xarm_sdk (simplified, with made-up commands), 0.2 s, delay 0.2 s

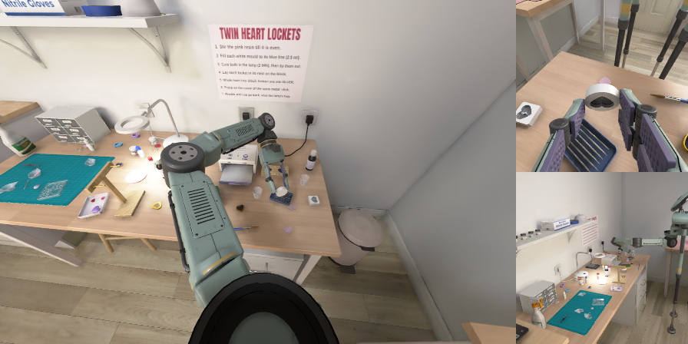R 649 -43 96, -76 -29 -58, -36 93 1, 41. Base. Head 4 45. Camera 237 6 580, 70 5 -71, 7 -100 0
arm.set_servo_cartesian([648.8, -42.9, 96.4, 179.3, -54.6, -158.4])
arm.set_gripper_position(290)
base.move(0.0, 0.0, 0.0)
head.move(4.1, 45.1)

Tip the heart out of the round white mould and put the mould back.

arm.set_servo_cartesian([749.1, -11.1, 108.5, 179.6, -33.0, -158.1])
arm.set_gripper_position(246)
base.move(0.1, 0.1, 0.0)
